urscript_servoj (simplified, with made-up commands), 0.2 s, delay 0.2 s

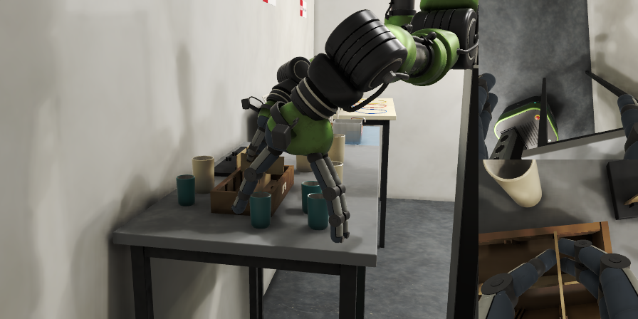R joints -28 -6 93 17 -47 114, 492 -28 91, 42 -17 -89, -24 -97 7, 0, tips 0 -9 145, 12 7 147, -12 7 147. L joints 57 12 82 45 -84 94, 426 589 137, 13 5 -99, 89 -44 10, 126, tips 0 75 145, 12 -74 147, -12 -74 147. Torso joints 832. Base. Camera 452 1235 355, 6 -98 -21, -100 -5 -2
right: servoj([-0.4922, -0.1036, 1.6318, 0.2932, -0.8118, 1.9966])
right: rq_move(255)
right: set_thumb([0.000, -0.009, 0.145])
right: set_index([0.012, 0.007, 0.147])
right: set_middle([-0.012, 0.007, 0.147])
left: servoj([0.9951, 0.2173, 1.4232, 0.7835, -1.4575, 1.6391])
left: rq_move(0)
left: set_thumb([0.000, 0.075, 0.145])
left: set_index([0.012, -0.074, 0.147])
left: set_middle([-0.012, -0.074, 0.147])
set_torso([0.832])
set_base([0.000, 0.000, 0.0000])

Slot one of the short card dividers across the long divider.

right: servoj([-0.4623, -0.0711, 1.5816, 0.3518, -0.8467, 1.9673])
right: set_thumb([0.000, -0.001, 0.142])
right: set_index([0.012, 0.001, 0.144])
right: set_middle([-0.012, 0.000, 0.144])
set_base([0.000, 0.000, 0.0001])
